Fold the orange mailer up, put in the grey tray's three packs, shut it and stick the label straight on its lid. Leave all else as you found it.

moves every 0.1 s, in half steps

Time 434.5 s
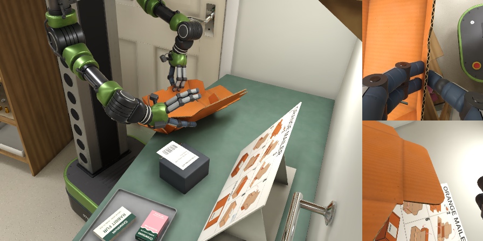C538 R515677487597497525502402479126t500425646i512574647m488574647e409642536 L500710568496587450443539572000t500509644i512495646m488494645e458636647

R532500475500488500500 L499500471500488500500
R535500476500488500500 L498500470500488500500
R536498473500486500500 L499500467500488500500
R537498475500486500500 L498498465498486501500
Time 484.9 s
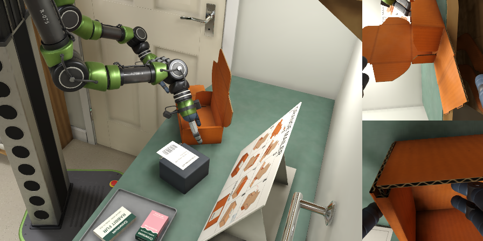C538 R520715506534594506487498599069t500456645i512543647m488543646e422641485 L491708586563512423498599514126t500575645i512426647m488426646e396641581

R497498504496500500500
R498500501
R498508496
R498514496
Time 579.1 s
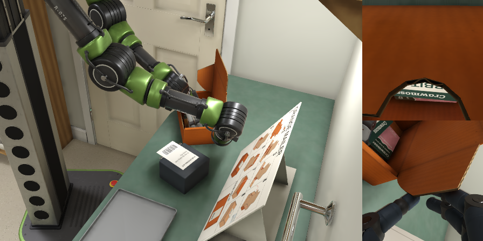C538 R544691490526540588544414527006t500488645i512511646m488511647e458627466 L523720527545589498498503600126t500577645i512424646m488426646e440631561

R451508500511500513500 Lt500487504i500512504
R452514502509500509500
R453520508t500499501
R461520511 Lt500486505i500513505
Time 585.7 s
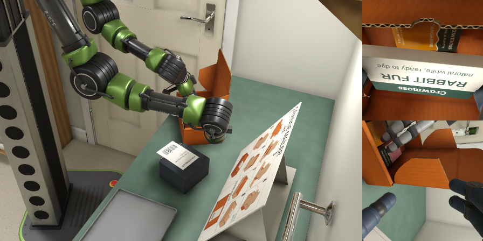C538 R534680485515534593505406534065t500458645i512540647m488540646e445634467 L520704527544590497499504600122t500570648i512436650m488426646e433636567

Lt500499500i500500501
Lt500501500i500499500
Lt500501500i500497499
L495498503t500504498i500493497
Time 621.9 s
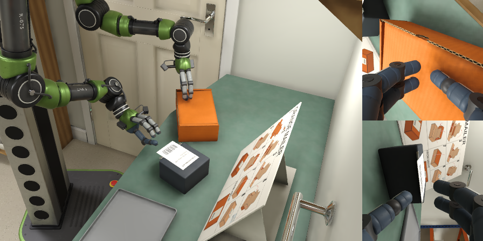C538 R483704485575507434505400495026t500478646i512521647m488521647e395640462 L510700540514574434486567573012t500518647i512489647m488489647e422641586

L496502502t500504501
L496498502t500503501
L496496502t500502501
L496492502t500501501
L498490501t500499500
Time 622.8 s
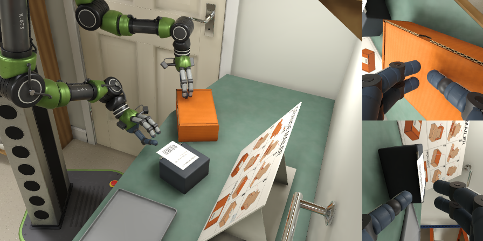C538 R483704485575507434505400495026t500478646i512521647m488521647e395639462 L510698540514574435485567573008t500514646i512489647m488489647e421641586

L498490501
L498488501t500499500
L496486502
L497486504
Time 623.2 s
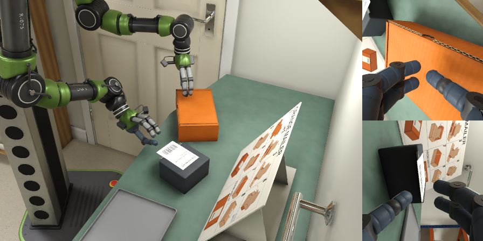C538 R483704485575507434505400495026t500478646i512521647m488521647e395639462 L510696541514574435485567573007t500513646i512489647m488489647e421641586

L498484505
L498484505
L498484505
L498486505
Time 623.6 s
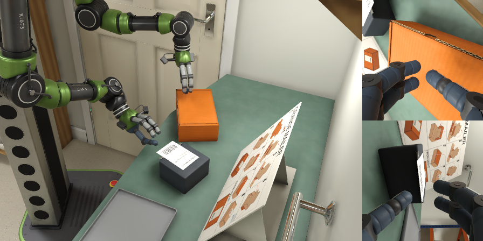C538 R483704485575507434505400495026t500478646i512521647m488521647e395639462 L510693541514574435485567573007t500513646i512489647m488489647e421641586

hold
hold
hold
R513502487 L518496505500508500500
R527506473 L539494507498514501500
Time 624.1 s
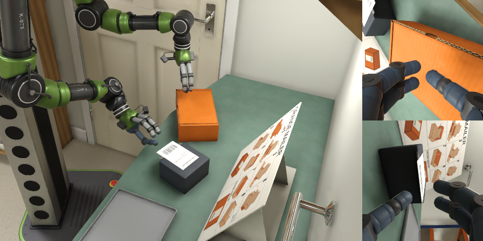C538 R483704484575507434505400495026t500478646i512521647m488521647e395639462 L511692542513574434486567573007t500513646i512489647m488489647e422641586

R538508463 L556492510498520501500
R539508465 L559494511496522502500
R532504471500498500500 L559492511497524499500
R524500477 L557492512497522499500
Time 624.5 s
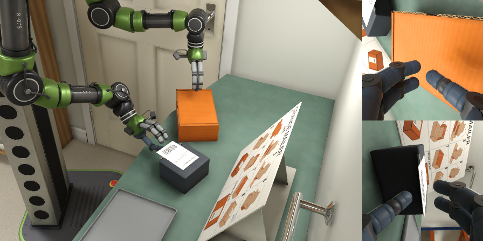C538 R490705478575507434505400495026t500478646i512521647m488521647e393640466 L521691544504573432495568573007t500513646i512489647m488489647e434638585

R517498480 L557492512497522499500
R515498481 L555492511497520499500
L538494508497516499500
R505500493 L520496504500508500500
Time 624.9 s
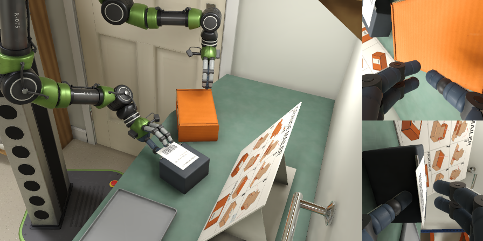C538 R493705475575507434505400495026t500478646i512521647m488521647e392640467 L530690546495572430504570572007t500513646i512489647m488489647e446633584

hold
hold
hold
Rt500505500i500495500m500495500
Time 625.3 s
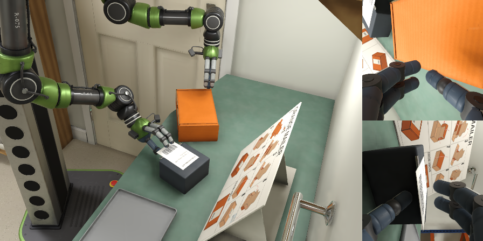C538 R494705475575507434505400495026t500478646i512521647m488521647e392640467 L531690546495572431505569572007t500513646i512489647m488489647e447633584

Rt500506500i500494500m500494500
Ri500494500m500494500
Rt500506500i500494500m500494500
Rt500506500i500494500m500494500
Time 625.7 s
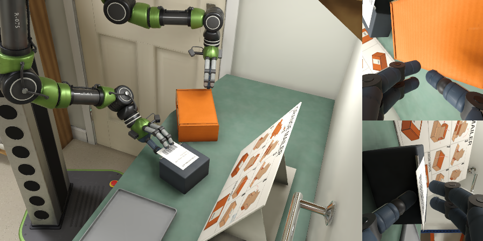C538 R494705475575507434505400495014t500484646i512515647m488515647e392640467 L531690546495572431505569572007t500513646i512489647m488489647e447633584

Rt500506500i500494500m500494500
Rt500506500i500494500m500493500
Rt500506500i500494500m500493500
Ri500494499m500494499
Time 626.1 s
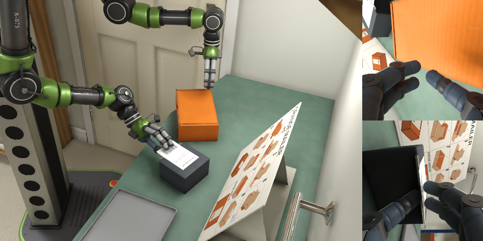C538 R494705475575507434505400495000t500492646i512509647m488508647e392640467 L531690546495572431505569572007t500513646i512489647m488489647e447633584

Rt500504498i500496498m500496498
Rt500508496i500494497m500494497
Rt500511494i500492496m500491496
hold
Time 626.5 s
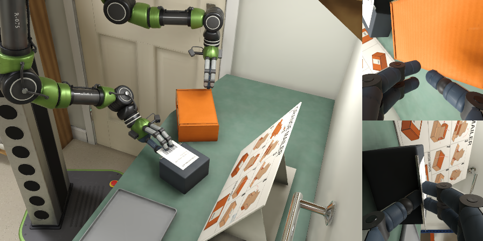C538 R494705475575507434505400495000t500493645i512507647m488507647e392640467 L531690546495572431505569572007t500513646i512489647m488489647e447633584

Rm500491496
hold
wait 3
R496498502
R496492502
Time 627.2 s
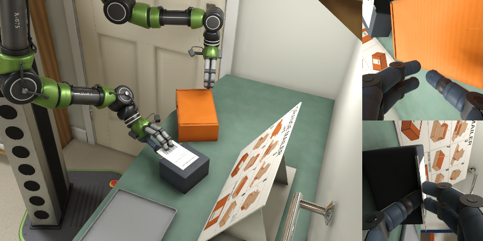C538 R494705475575507434505400495000t500494645i512507646m488507647e392640467 L531690546495572431505569572007t500513646i512489647m488489647e447633584

R495484503
R493476504
R492468506 L496498502
R490454507t500513494i500495498m500495498
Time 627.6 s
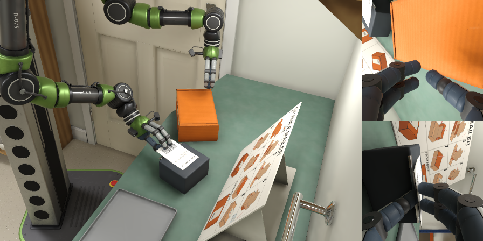C538 R493702475575508434506400495000t500487647i512502644m488501645e391639466 L531690546494572431505569572007t500513646i512489647m488489647e447633584

R489442510i500496498m500495498
R488434512
R489438514498498501500t500513494i500494497m500494497
R504448522499490503500t500512495i500492497
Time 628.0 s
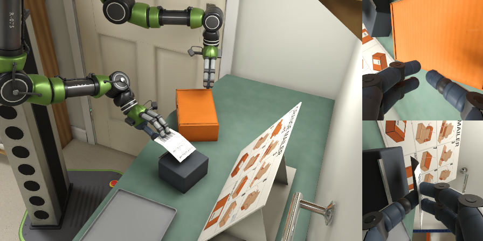C538 R491692477576508435506400495000t500491646i512504645m488503645e388638463 L530690546495572431505569572007t500513646i512489647m488489647e447633584

R522456531501480506500m500493496
R540462545504470507500
R549466554503464510500
R554470560504460512500
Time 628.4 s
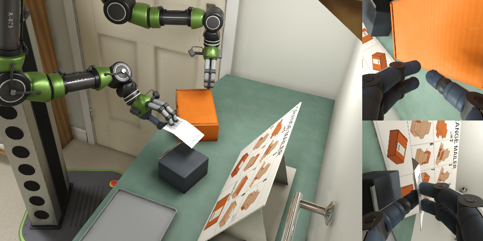C538 R499685485585513449512401495000t500491646i512503645m488503645e387638462 L531690546495572431505569572007t500513646i512489647m488489647e447633584

R556472564504460512500
R557474574504470509500
R555478584503482505500
R546486584503480505500
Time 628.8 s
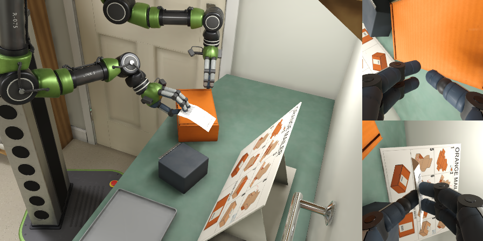C538 R509682498592518464518402496000t500491646i512503645m488503645e391639466 L531690546495572431505569572007t500513646i512489647m488489647e447633584

R533496575502472508500
R518502567504462512500t500511496i500492496m500492497
R508506565506458513500
R502510564506458513500
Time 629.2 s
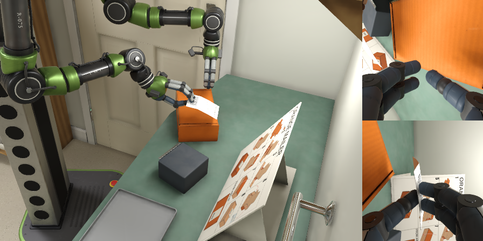C538 R512682511596525485525403498000t500490647i512503645m488503645e394640468 L531690546495572431505569572007t500513646i512489647m488489647e447633584

R501514564505458511500
R501518573503466510500
R499520579502474508500
R499514561
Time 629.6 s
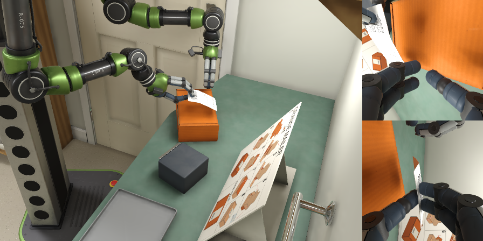C538 R513685522595530503530405502000t500490647i512503645m488503645e396641470 L531690546495572431505569572007t500513646i512489647m488489647e447633584

R498506532501492502500
hold
hold
hold
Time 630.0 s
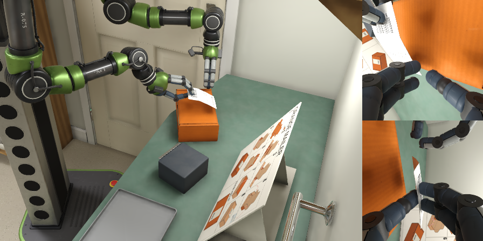C538 R512686527595531506531405503000t500490647i512503645m488503645e398641470 L531690546495572431505569572007t500513646i512489647m488489647e447633584

R497510499501500502500
R496520500
R496528500t500510496i500491496m500492496
R496530500499500503500
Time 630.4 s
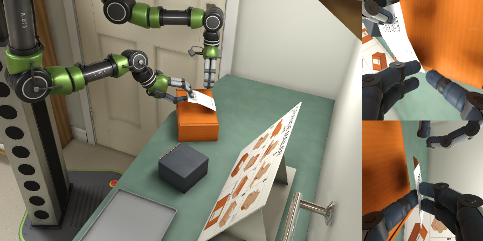C538 R512689527595532506532405502000t500490647i512503645m488503645e398641471 L531690546495572431505569572007t500513646i512489647m488489647e447633584

R493528499499500507500
R491524500501500511500
R490522498500500513500
R491520500500500513500
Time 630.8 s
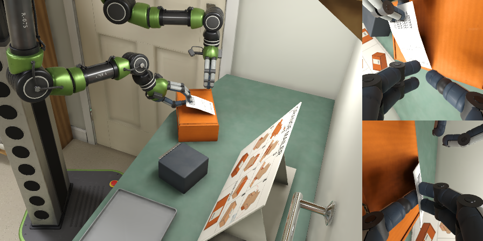C538 R511694526593537506537407502000t500490647i512503645m488503645e399641471 L531690546495572431505569572007t500513646i512489647m488489647e447633584

R491518500500500518500
R491516500498500519500
R493510499499500516500
hold
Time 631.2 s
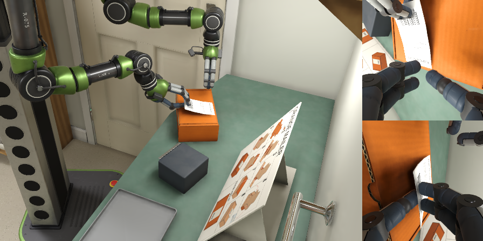C538 R510698526588547506547412503000t500490647i512503645m488503645e400641473 L531690546495572431505569572007t500513646i512489647m488489647e447633584

hold
hold
L494504474
L489508450
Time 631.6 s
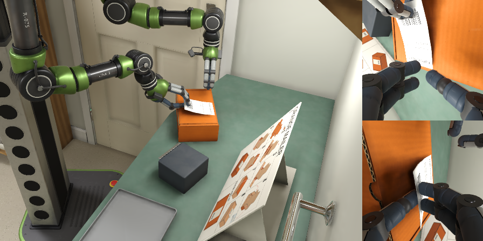C538 R510698526588547506547412503000t500490647i512503645m488503645e400641473 L530690544495572431505569572007t500513646i512489647m488489647e447633584

L485512429
Ri500491495m500491496 L483512426
L484516427
L485518434
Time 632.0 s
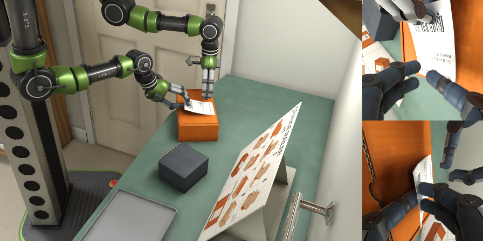C538 R510698526588547506547412503000t500490647i512503645m488502645e400641473 L528693531495572431505569572007t500513646i512489647m488489647e447633579

L489524445
L491526455
L494528470
L495526480
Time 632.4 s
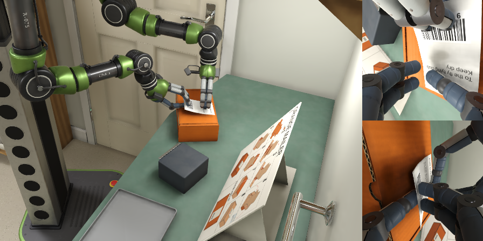C538 R510698526588547506547412503000t500490647i512502645m488502645e400641473 L527698523494572431505569572007t500513646i512489647m488489647e448632576

L497522490
L498520496
L497518499
L496518500
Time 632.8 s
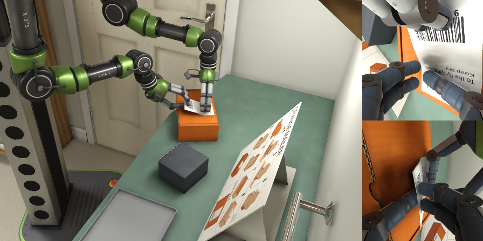C538 R510698526588547506547412503000t500490647i512502645m488502645e400641473 L527701523495572431505569572002t500508644i512489647m488489647e449631576

L496518500t500504501
L497518499t500506502
L497516499t500509503
Lt500512505
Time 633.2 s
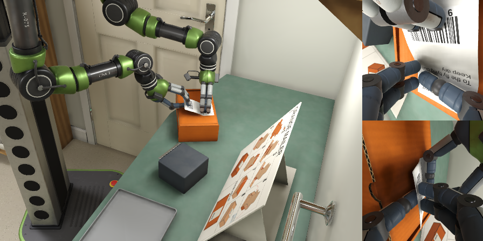C538 R510698526588547506547412503000t500490647i512502645m488502645e400641473 L527703523495572431505569572000t500504641i512489647m488489647e449631575

Lt500514506
Lt500516507
Lt500518507
Lt500520507
L496512497t500522508
Rt500508496i500493496m500493496 Lt500523508
R500498500t500503499i500498499m500498499 Lt500525508
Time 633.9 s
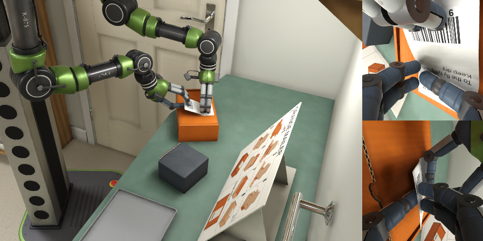C538 R510698526588547506547412503000t500490647i512502645m488502645e401641473 L527702523495572431505569572000t500505642i512489647m488489647e449631575

R500496500t500499500i500501500m500501500 Lt500526508
Rt500498500i500502500m500502500 Lt500528508
R498496501t500497500i500504500m500504500 Lt500529508
R497496499t500496499i500505500m500505500 Lt500530507
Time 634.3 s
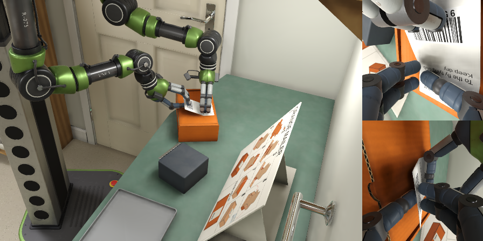C538 R510697526588547506547412503000t500487648i512504645m488504645e401641473 L527702523495572431505569572000t500506643i512489647m488489647e449631575

R493496499t500493498i500510501m500510501 Lt500531507
R487498500m500509501 Lt500532507
R479500499t500498497i500507502m500508501 Lt500533507
R472502498i500504501 Lt500534507
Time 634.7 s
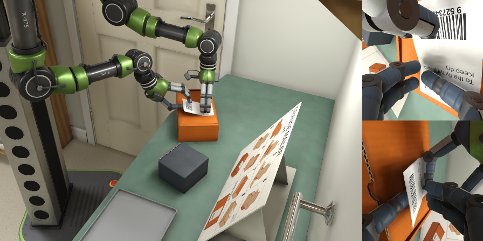C538 R509697526588547506547412503019t500478647i512513646m488514646e400641473 L527702523495572431505570572001t500507644i512489647m488489647e449631575

R468502498t500504497 L497518499500500500500t500535507
R463500498t500505496 Lt500537507
R463500498t500506496i500501500 Lt500538507
R472500498t500506497
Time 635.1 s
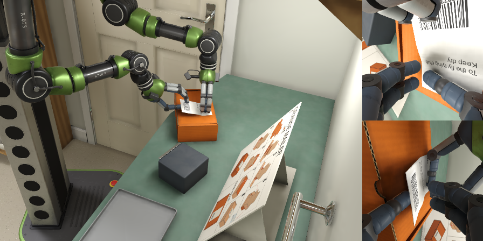C538 R506697526588546506546411503019t500479645i512515646m488516646e398641471 L527701523495572431505570572004t500510645i512489647m488489647e449631576

Rt500506497
Rt500507497 L496522500
Rt500506498
hold
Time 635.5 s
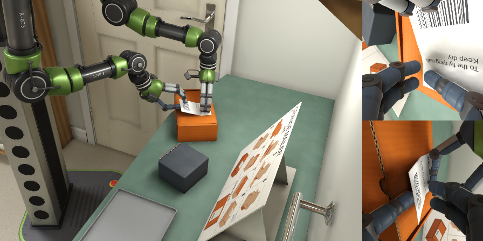C538 R505697526588547506547412503016t500483644i512516646m488516646e398641470 L527701523495572431505569572004t500510645i512489647m488489647e449631575

hold
R491498500t500504499
hold
Rt500503499
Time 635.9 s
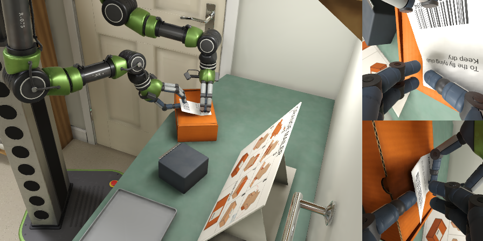C538 R504697526588547506547412503014t500485645i512516646m488516646e397641470 L527701523495572431506569572004t500510645i512489647m488489647e449631575

Rt500502499
R491502500
R488504499t500501499
R488504499t500501500
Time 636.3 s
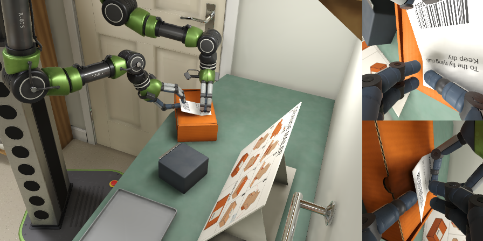C538 R504697526588547506547412503014t500485645i512516646m488516646e397641470 L527701523495572431506569572004t500510645i512489647m488489647e449631575

Rt500501500
R493500499t500501500
Rt500498500
hold
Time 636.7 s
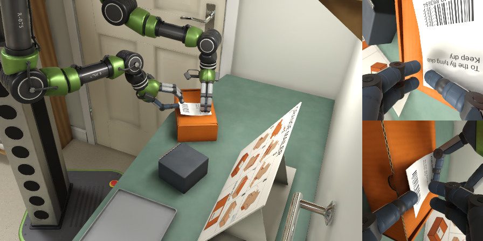C538 R502698526588547506547412503014t500485645i512516646m488516646e396641469 L527701523496572431506570572005t500511645i512489647m488489647e449631575

hold
hold
hold
R504502500
R507502501
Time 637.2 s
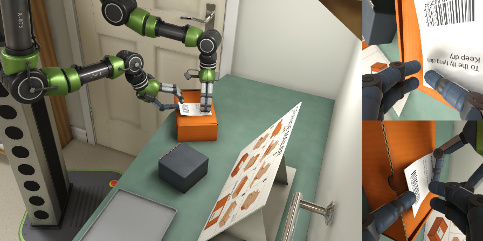C538 R502698526588547506547412503015t500483645i512516646m488516646e396641469 L527701523496572431506570572005t500511645i512489647m488489647e449631575

hold
hold
hold
R497500499t500500501
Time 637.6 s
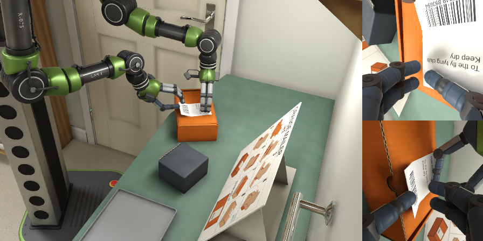C538 R503698526588547506547412503015t500483645i512516646m488516646e397641469 L527701523496572431506570572005t500511645i512489647m488489647e449631575

R493500499
hold
R497502499
hold
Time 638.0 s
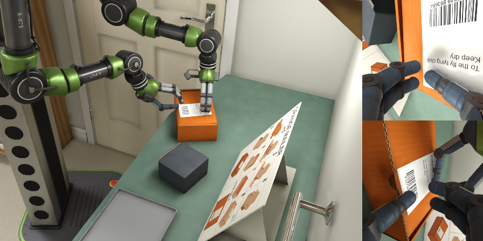C538 R501698526588547506547412503016t500483646i512516646m488516646e396641469 L527701523496572431506570572005t500511645i512489647m488489647e449631575

hold
R483492488 L494510501
R464480473 L494496501
R455464449 L494484501
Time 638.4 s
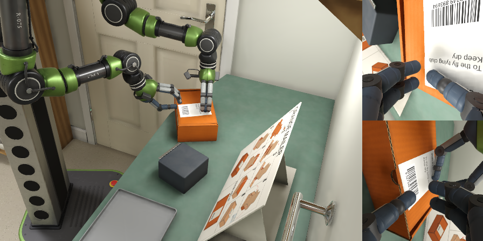C538 R499696524588547506547412503016t500483646i512516646m488516646e393640466 L527700522496572430506570571009t500515647i512489647m488489647e449631575

R457452427 L496478504
R468444409 L494478505t500524502
R476442398 L487480506t500517501
R482442393 L460484509501498502500t500509500
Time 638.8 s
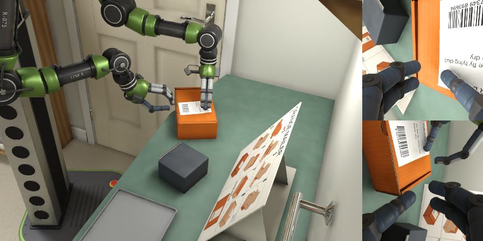C538 R493688509588548507548412503016t500483646i512516646m488516646e380636461 L527695522495572430506570571027t500533650i512489647m488489647e447632576

R486446395 L435492512501496502500t500501500
R490462427 L438508511t500494500
R495480462 L461520506t500489499
L486530503t500486498
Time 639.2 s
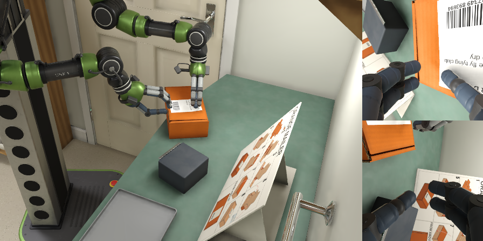C538 R492680495588548507547412503016t500483646i512516646m488516646e369632467 L518696524496572431504569572024t500531650i512489647m488489647e438636578

R501500497 L497538499t500486497
L500540500t500489497
L498538501t500493498
L496526502t500498500
